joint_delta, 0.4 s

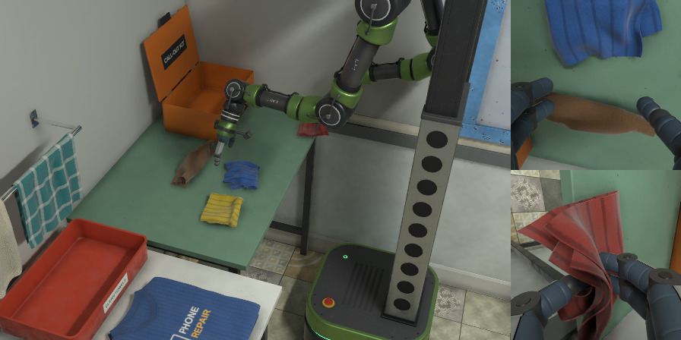R joints 5 -31 101 1 -67 -10, 327 -226 36, 68 6 -74, 73 6 68, 0, tips 0 -8 142, 12 9 145, -12 10 145. L joints -10 10 79 -34 -85 -72, 562 180 103, 21 -14 -97, -1 99 -14, 79, tips 0 49 145, 12 -48 146, -12 -47 147. Torso joints 799. Base. Camera -161 1842 1401, 27 -75 -60, -94 -35 1

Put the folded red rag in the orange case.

R470499567496435574499t500514493i500488495m500488495 L500500501500500500501t500500500i500500500m500500500 B500500500
